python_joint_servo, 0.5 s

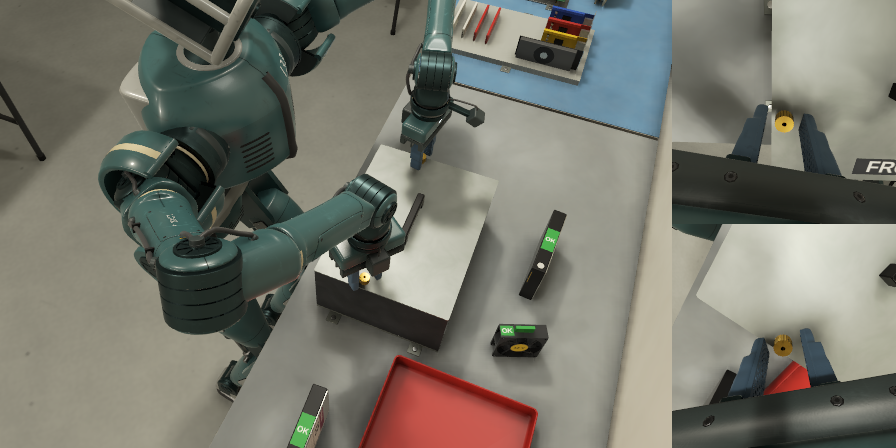R joints 129 35 -126 125 -69 64 114, 351 -135 146, 0 1 -100, 64 77 0, 34. L joints 110 47 -106 126 -80 81 -115, 354 161 146, 1 0 -100, -20 -98 0, 34. Torso joints 367. Base. Camera 514 -627 1017, -23 54 -81, 92 39 -1
right.servo_j([2.248, 0.618, -2.203, 2.181, -1.200, 1.122, 1.991])
right.gripper.move(0.034)
left.servo_j([1.929, 0.826, -1.850, 2.202, -1.389, 1.422, -2.013])
left.gripper.move(0.034)
torso.move(0.367)
base.move(0.000, 0.000, 0.000)

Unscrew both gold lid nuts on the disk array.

right.servo_j([2.304, 0.582, -2.270, 2.185, -1.168, 1.061, 2.606])
right.gripper.move(0.000)
left.servo_j([1.888, 0.835, -1.812, 2.202, -1.405, 1.441, -2.648])
left.gripper.move(0.000)
torso.move(0.368)
